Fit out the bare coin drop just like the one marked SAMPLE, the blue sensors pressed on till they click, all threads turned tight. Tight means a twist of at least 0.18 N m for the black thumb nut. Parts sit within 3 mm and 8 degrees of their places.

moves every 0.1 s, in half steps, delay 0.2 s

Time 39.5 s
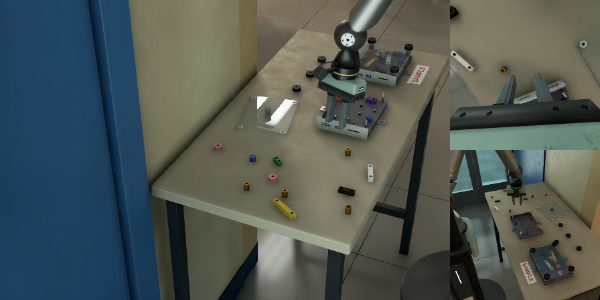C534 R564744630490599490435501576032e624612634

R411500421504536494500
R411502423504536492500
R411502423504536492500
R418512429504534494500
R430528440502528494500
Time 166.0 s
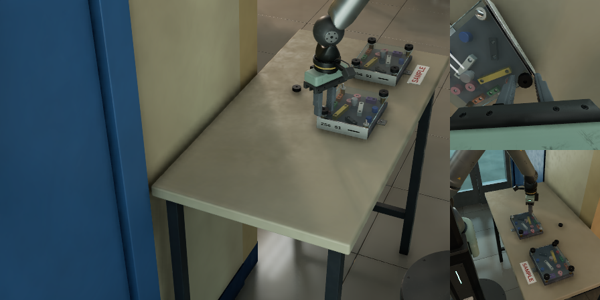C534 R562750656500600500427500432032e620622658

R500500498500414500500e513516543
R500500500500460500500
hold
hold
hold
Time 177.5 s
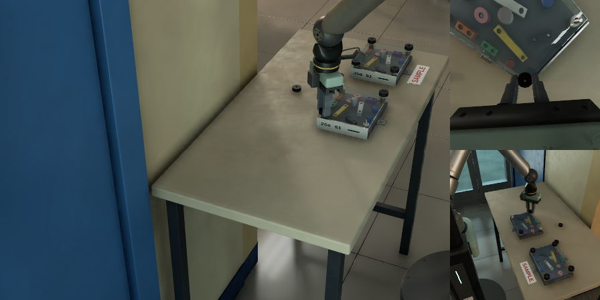C534 R562750656500600500529500404023e605629606

R500500500500542500500
R500500500500526500500
R500500500500514500500
hold
hold
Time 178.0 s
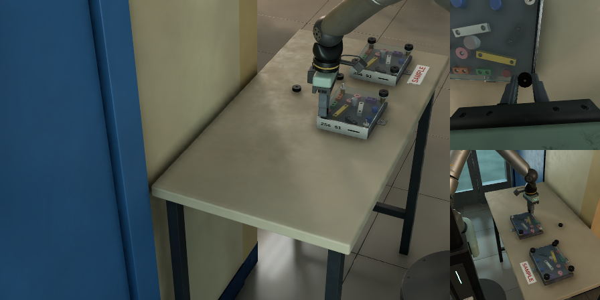C534 R562750656500600500467500406023e603633600

R502500500500504500510
R502500500500504500508
hold
hold
R500486500
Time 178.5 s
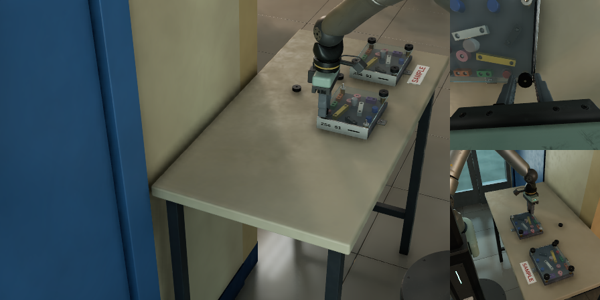C534 R562750656500600500464500407031e603633600

R500464502500498500500
R505456518500474500506
R513462545500436500500
R518476565500412500500
R520490569500402500500
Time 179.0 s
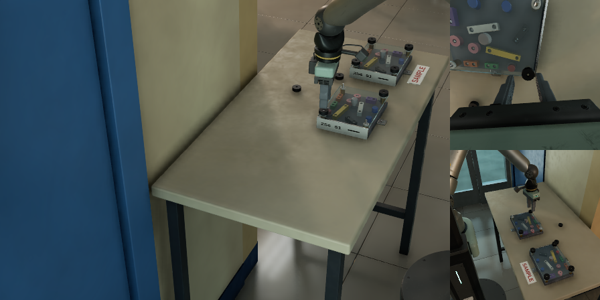C534 R563743659500600500479500402037e606630601

R522498569500400500500
R522500571500400500500
R520500571500400500500
R520500571500398500500
R522500571500398500500
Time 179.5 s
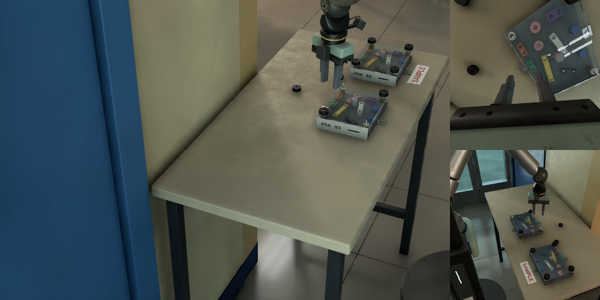C534 R569741679500600500567500426037e609623622

R522500571500400500500
R520500569500400500500
R520500569500398500500
R522500569500398500500
R522500571500400500500
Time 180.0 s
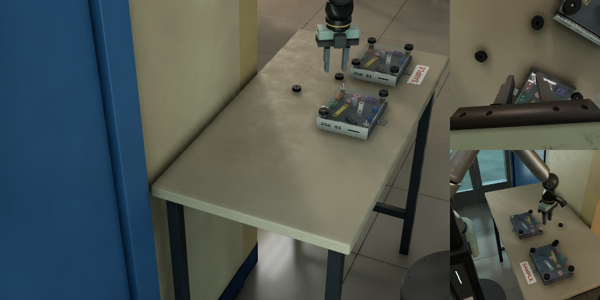C534 R575741699500600500599500515037e613622642

R520502567500404500500
R518506561500414502500
R513512545500434502500
R510522527502458500500
R505522514502480500500
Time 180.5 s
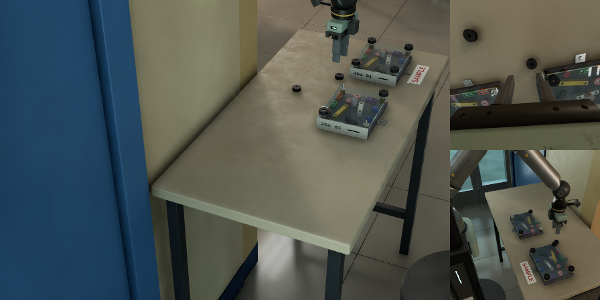C534 R581742717500600500550501587037e619623660

R500510504500494500500
hold
hold
hold
R500518500
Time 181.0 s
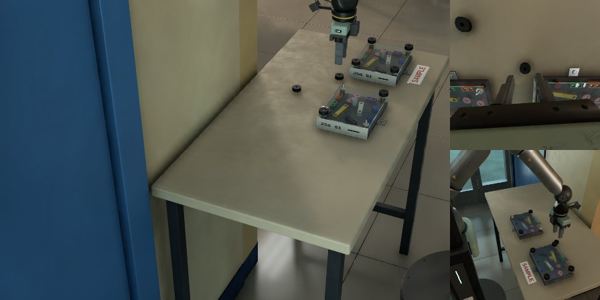C534 R581745719500600500537500593037e620626664

R500538500
R500548502
R500546500
R500542498
R500534500
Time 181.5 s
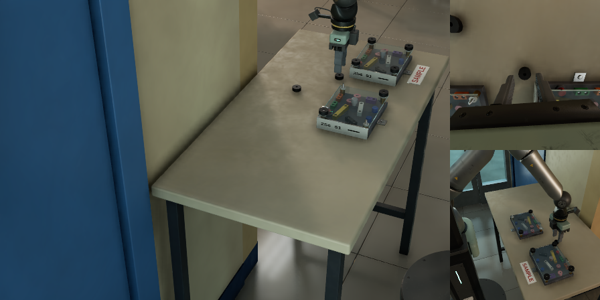C534 R581753720500600500537500593037e617629667

R500520500
hold
hold
R500500500500500500463
hold
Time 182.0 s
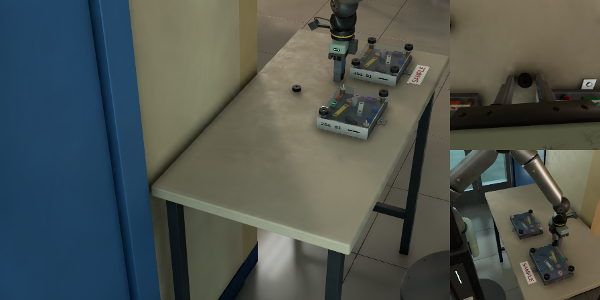C534 R581759719500600500537500593037e615633669

hold
hold
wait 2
R500474500
R500444500500496500500
R500414494500478500500
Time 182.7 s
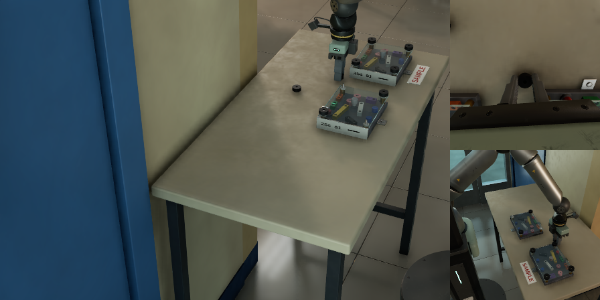C534 R581759719500600500537500593023e615633669

R499402486500456500500
R499430476500430500500
R500470470500406498500
R498492468500396498500
R498498466500396500500
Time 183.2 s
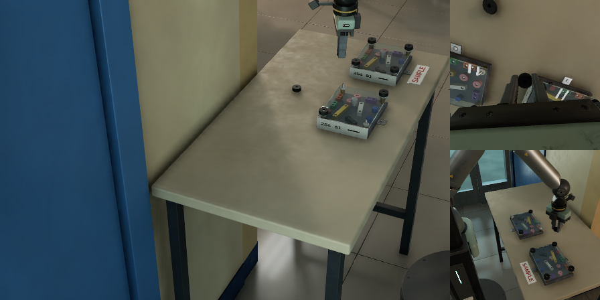C534 R581739715500600500494500600023e624621663

R498500466500396500500
R498500466500396500500e529492514
R498500466498394500500
R500500468498394500500
R498500466500396500500
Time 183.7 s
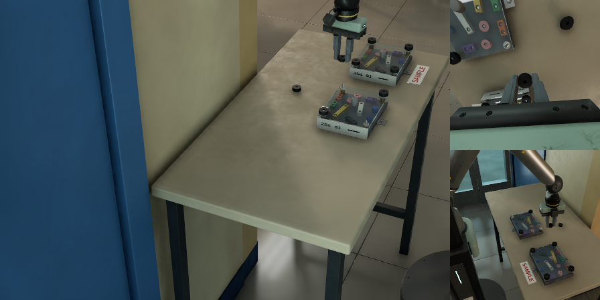C534 R581738706500600500412500547023e632618665

R498500466500396500500
R498500468500396500500
R498502468500396500500
R498502470500404500500
R498502472498416500500e524504529
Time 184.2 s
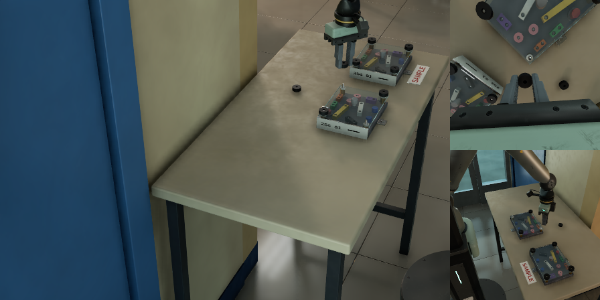C534 R580738697500600500414500449023e638616667

R499506480498438500500e526510537
R501508490500464500500e518512531
R500506494500482500500
hold
hold
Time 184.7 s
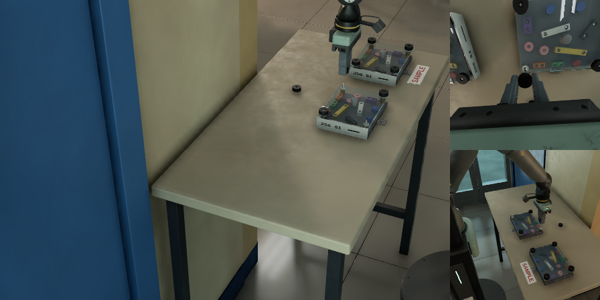C534 R580739691500600500458500409023e643618674

hold
R500516500e499510514
R500532500e496522526
R500536500e491522523
R500530500
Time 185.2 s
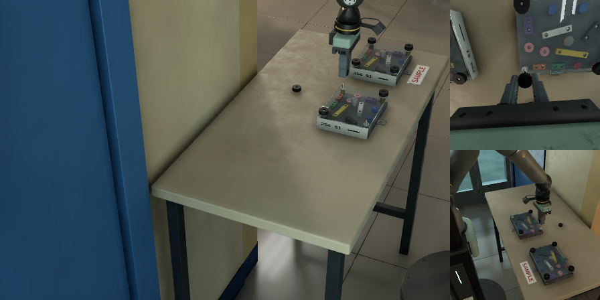C534 R580741691500600500459500409023e643619676

R500522500
R500516500
R500514500
R500514500500508500500
R500508500500548500500
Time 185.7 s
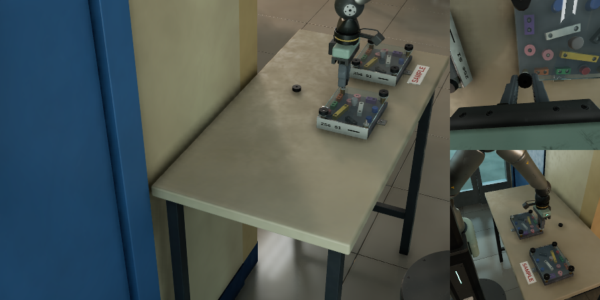C534 R580749691500600500459500409023e641624680

R500506500500592500500
R500506500500612500500
R500506500500616500500
R500506500500614500500
R500506500500614500500
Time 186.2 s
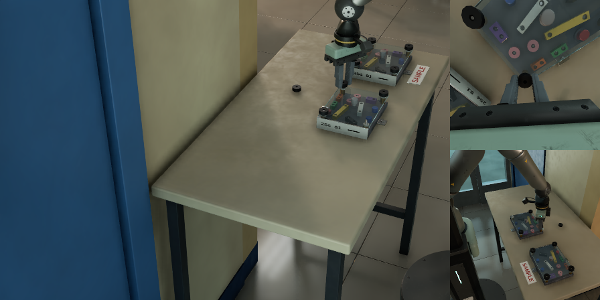C534 R580750691500600500410500457023e636622675

R500506502500616500500
R500506502500616500500
R502506502500616500500
R502506500500614500500
R502506500500614500500
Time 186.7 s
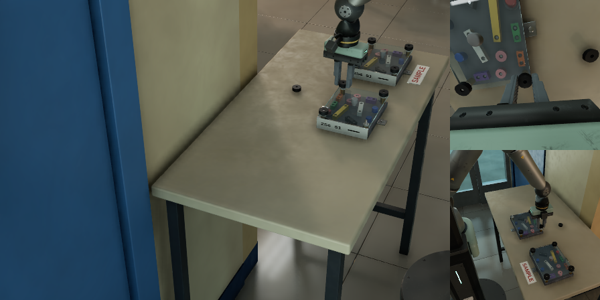C534 R580750691500600500421500561023e629620665

R502506500500616500500
R502506500500616500500
R502506500498616500500e477504475
R502506500498614500500
R502504500500614500500
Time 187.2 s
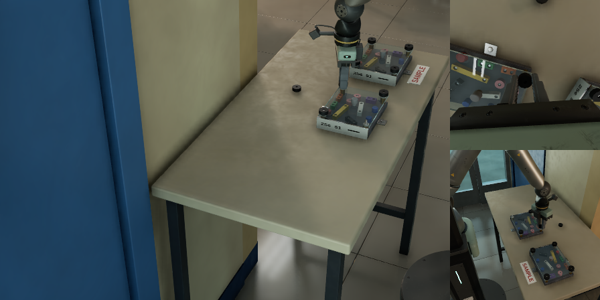C534 R580750691500600500508500600023e622619656

R502504500500616500500
R502504500498616500500
R502504500498614500500
R502504498500614500500
R502504498500616500500
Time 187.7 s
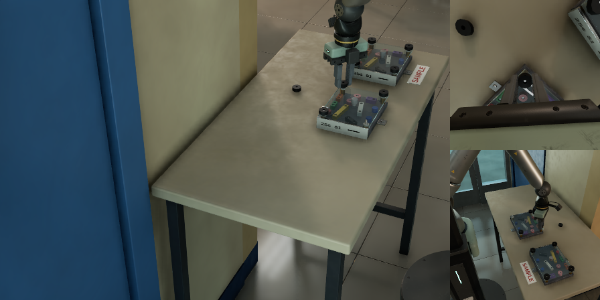C534 R580750691500600500596500528023e616621647

R502504498498616500500e476516471
R502504498500614500500
R500504498500614500500
R500504498500616500500
R500504500500616500500
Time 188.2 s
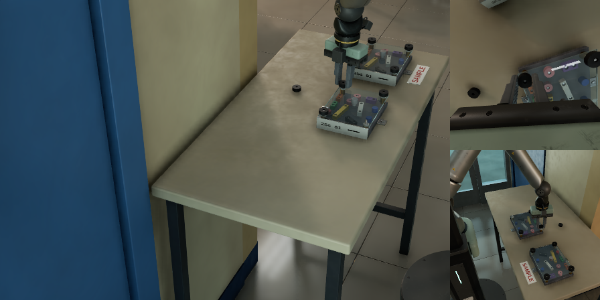C534 R580750691500600500568500427023e609625637

R500504500500614500500
R500504500500614500500
R500504500500616500500
R500504500500616500500
R500504500500614500500
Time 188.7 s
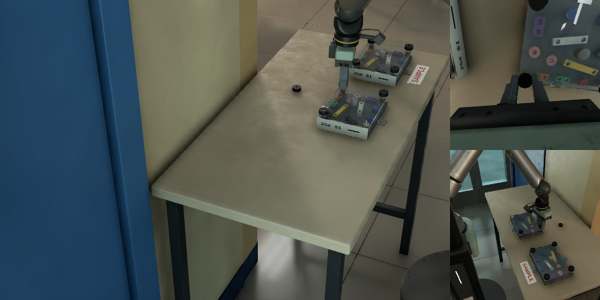C534 R580750691500600500476500403023e601631627

R500504500500608500500
R500504500500568500500
hold
hold
hold
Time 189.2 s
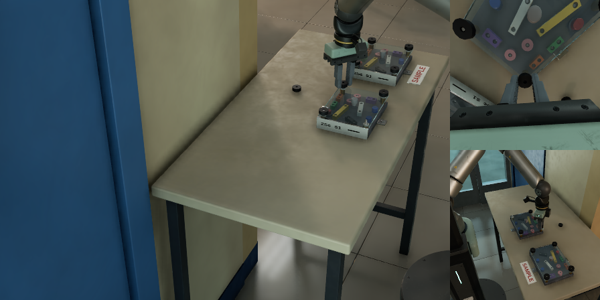C534 R580750691500600500407500463023e595639619

R500504500500500500510
R500504500500500500509
hold
R500500500
R500498500500474500500
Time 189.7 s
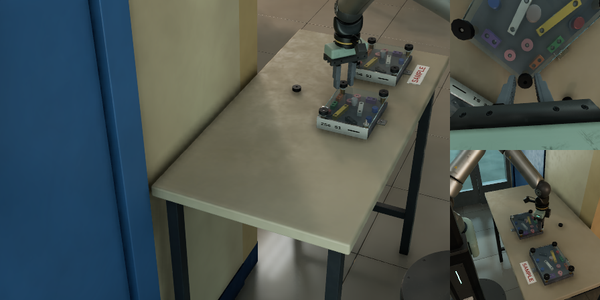C534 R580750691500600500407500464032e595639619

R500498500500426500500
R500498502500396500500
R500498502500388500500
R500498500500386500500
R500500500500384500500
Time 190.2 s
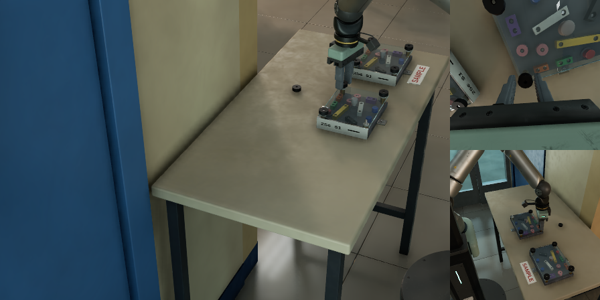C534 R580750691500600500443500418032e598635623

R500500500500386500500
R500500500500386500500
R500500500500386500500
R500500500500386500500
R500500500498386500500
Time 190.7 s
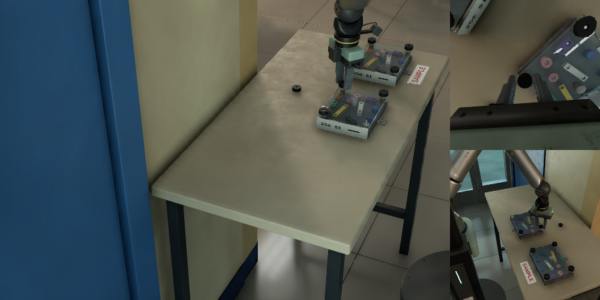C534 R580750691500600500549500413032e605627632

R500500500498386500500
R500498500500386500500
R500500500500386500500
R500500500500386500500
R500500500500386500500
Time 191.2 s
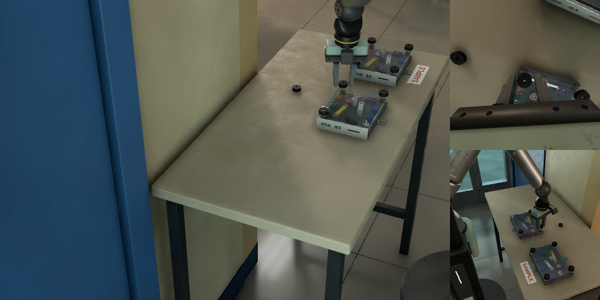C534 R580750691500600500600500494032e612622642

R500500498500386500500
R500500500500386500500
R500500500500386500500
R500500500500386500500
R500500500500386500500
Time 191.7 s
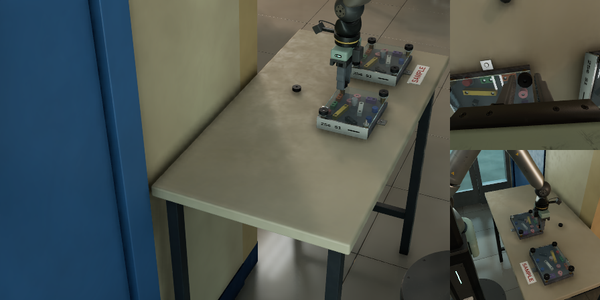C534 R580750691500600500539500592032e619620651

R500500500500386500500
R500500500500388500500
R500500500500388500500
R500500500500386500500
R500500500500386500500
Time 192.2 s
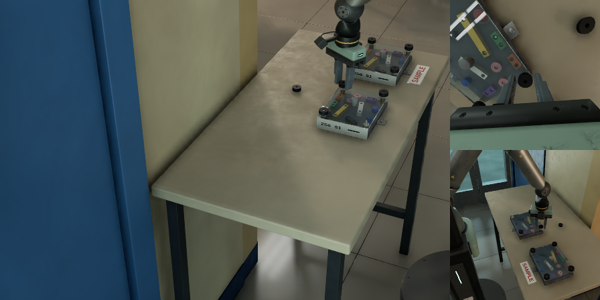C534 R580750691500600500435500576032e625619660

R500500500500386500500
R500500500500386500500
R500500500500386500500
R500500500500388500500
R500500500500388500500
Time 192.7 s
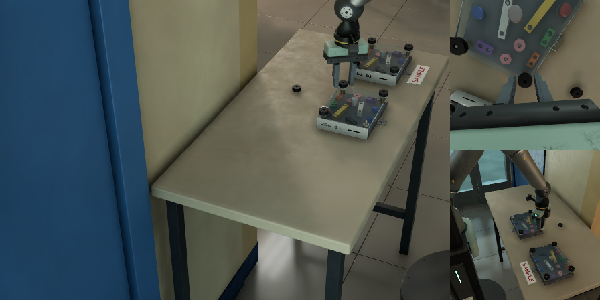C534 R580750691500600500403500475032e632620669

R500500500500386500500e531516544
R500502500498412500500
R502500502498460500500
R500500500
hold
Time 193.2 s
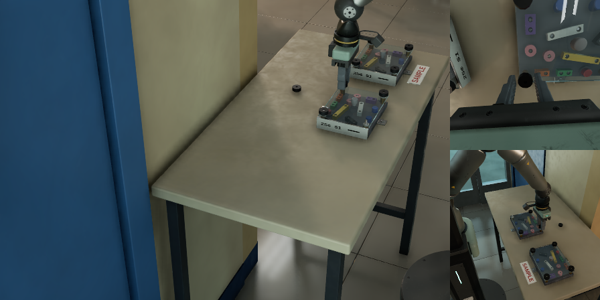C534 R580750691500600500463500407032e639624680

hold
R500500500500502500468
hold
hold
hold
R500500500500524500500
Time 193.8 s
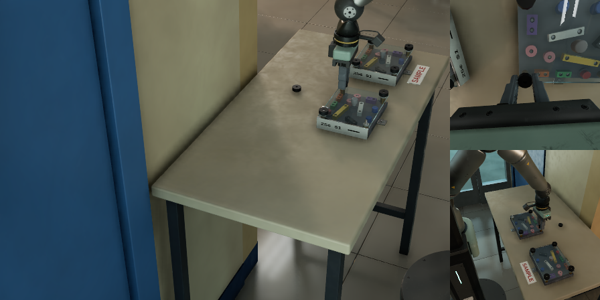C534 R580750691500600500464500407023e639624680

R500500500500570500500
R500500500500600500500
R500500500500608500500
R500500500500610500500
R500500500500610500500
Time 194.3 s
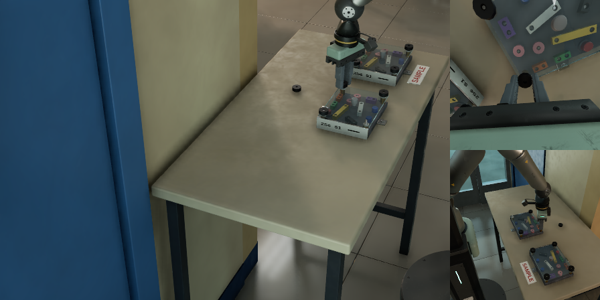C534 R580750691500600500419499441023e636622676

R500500500500608498500e480494471
R500500502500608498500
R500500502500610500500
R502500502500610500500
R502500500500608498500
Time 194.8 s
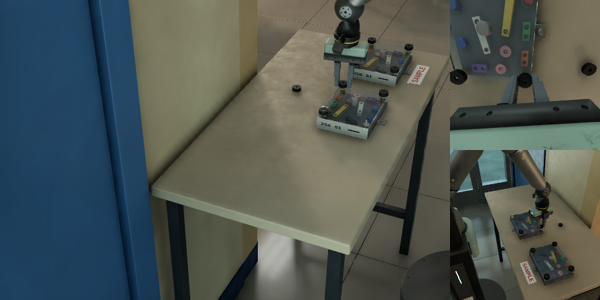C534 R580750691500600500409500542023e630620667

R502500500500608498500
R502500500500608498500
R502500500500608498500
R502500500500610498500
R502500500500610498500
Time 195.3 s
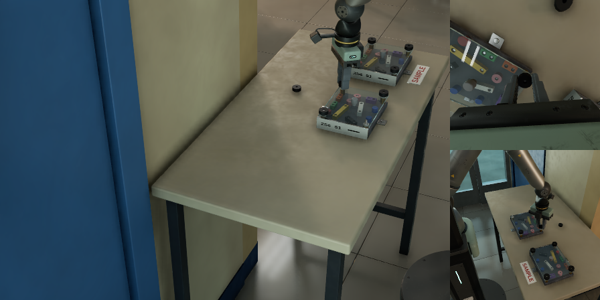C534 R580750691499600500492500600023e624619658

R502500500500608498500
R502500500500608500500
R502500500500610500500
R502500500498610500500
R502500500498608500500e480508473
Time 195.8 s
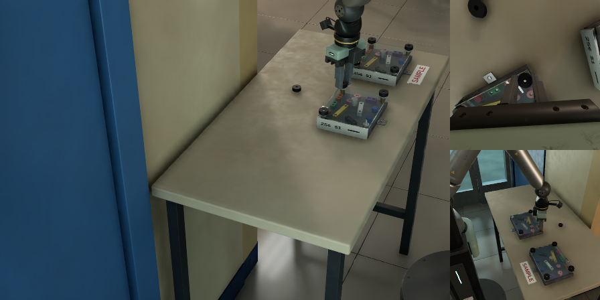C534 R580750691500600500584500555023e617621648

R502500500500608500500
R502500500500608500500
R500500500500610500500
R500498500500610500500
R500498500500608500500
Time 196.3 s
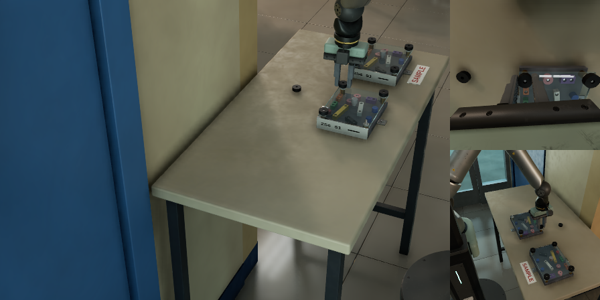C534 R580750691500600500589500454023e610624640

R500498500500608500500
R500498500500608500500e478520469
R500498500500610500500
R500498500500610500500
R500498500500608500500
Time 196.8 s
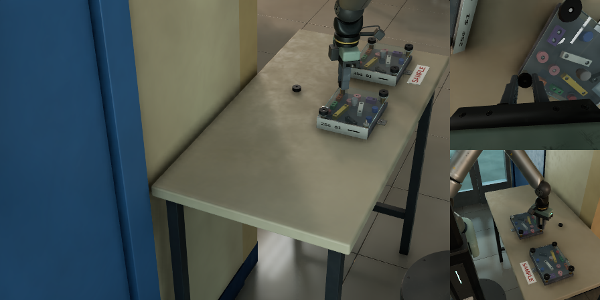C534 R580750691500600500513500401023e604629630

R500498500500608500500
R500498500500610500500
R500498500500610500500
R500498500500582500500
R500498500500538500500
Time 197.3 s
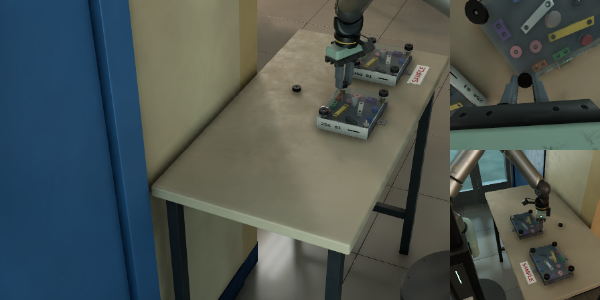C534 R580750691500600500414500449023e597637621

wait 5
R500496500
hold
hold
R500496502500500500510
R500496500500500500509
hold
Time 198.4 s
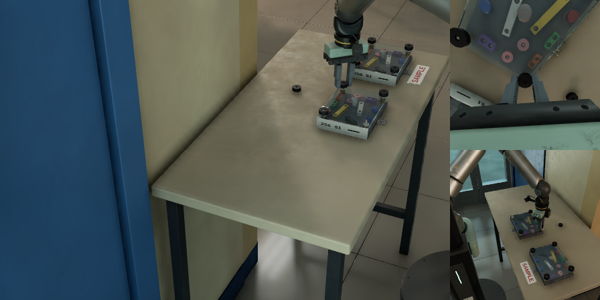C534 R580750691500600500403500474023e595640618

hold
R502502500500476498500
R502502500500430498500
R500500500498398500500
R500498500498390500500
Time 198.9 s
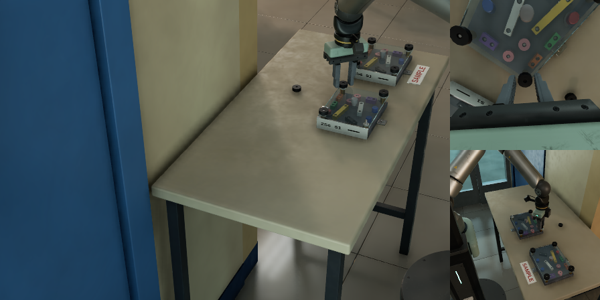C534 R580750691500600500404500472032e595640618

R500498500500390500500
R498500500500390502500
R500500500500390502500
R500500500500390500500
R500500500500392500500
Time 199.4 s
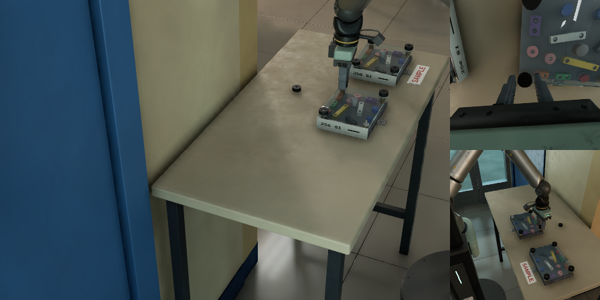C534 R580750691500600500480500402032e601631627

R500500502500392500500
R500498500500390500500
R500498498500390500500
R500500500500390500500
R500500500500390500500
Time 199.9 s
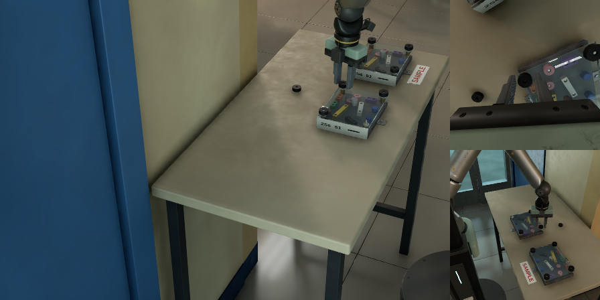C534 R580750691500600500576500435032e608625636

R500500500500390500500
R500500500500390500500
R500500500500390498500
R500500500500390498500e526490539
R500500500500392500500
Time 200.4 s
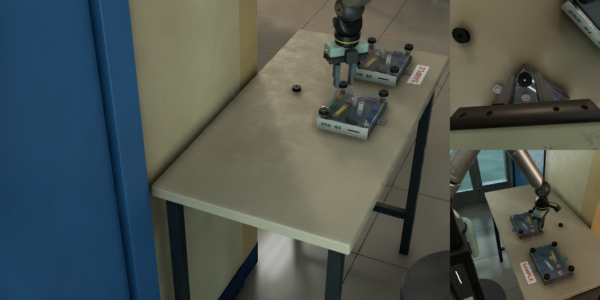C534 R580750691500600500593500536032e615621646

R500500502500392500500
R500500500500390500500
R500500500498390500500
R500500500500390500500
R500500500500390500500
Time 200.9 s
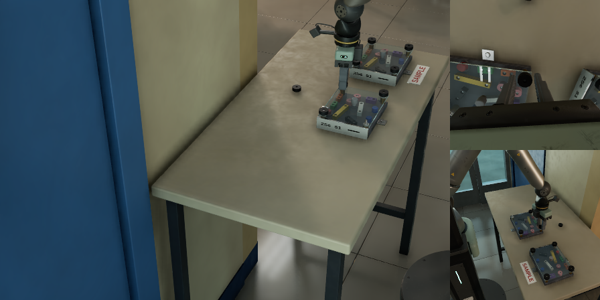C534 R580750691500600500523500597032e622619655

R500498500500392500500
R500500500500392500500
R500500498500390500500
R500500500500390500500
R500500502500416500500
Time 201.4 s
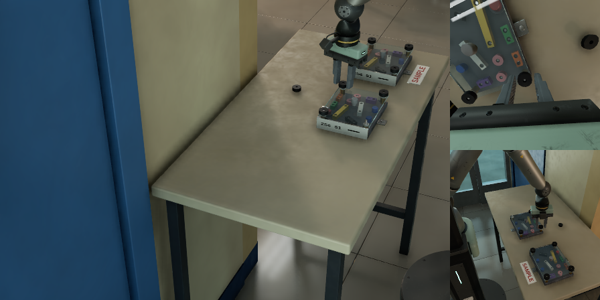C534 R580750691500600500426500567032e628619664

R500500500500462500500
hold
hold
hold
hold
